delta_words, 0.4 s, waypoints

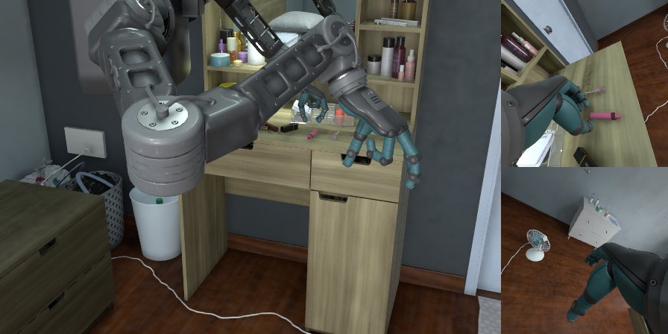R 211 383 876, 0 100 0, 77 0 -64, 96, tips 15 -12 123, 23 106 124, 6 106 125, -10 40 66. L 201 611 1821, 0 100 1, -99 0 -11, 29, tips 15 -25 124, 24 -69 125, 6 -69 125, -10 -40 66. Base. Camera 1417, 0 40 92, 100 0 0

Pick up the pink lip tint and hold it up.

R right 0t500500500i500500500m500500500r500500500 L away 1 cw 4 tipleft 1t500500500i500499500m500499500r500500500 B500500500
